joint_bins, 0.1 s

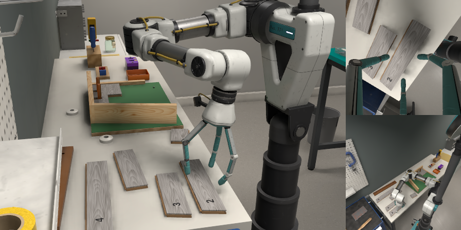R joints 85 5 -90 109 -104 94 113, 343 124 43, 16 -2 -99, -97 18 -16, 89, tips 0 -51 200, 44 26 200, -44 25 200. Torso joints 416. Base. Camera 783 961 614, -35 -85 -40, -93 37 1

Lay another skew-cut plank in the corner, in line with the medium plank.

126 127 126 126 127 127 126 130 128 128 128 128 128 128 128 128 128 128 128 128 128
